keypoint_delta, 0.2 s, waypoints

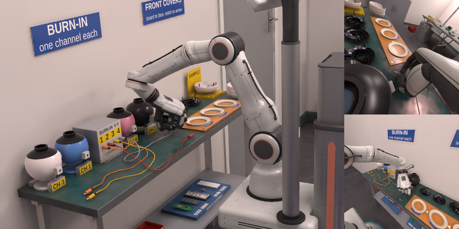R -54 727 2010, -4 98 19, 98 0 22, 0, tips 24 52 153, 26 78 156, 9 63 90, -14 59 80, -31 59 73. Base. Camera 1537, -2 31 95, 100 7 0

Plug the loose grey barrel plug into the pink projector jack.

R518460436470489528476489540t502512495i502489495m500502498r499503499l501500500 B500500500
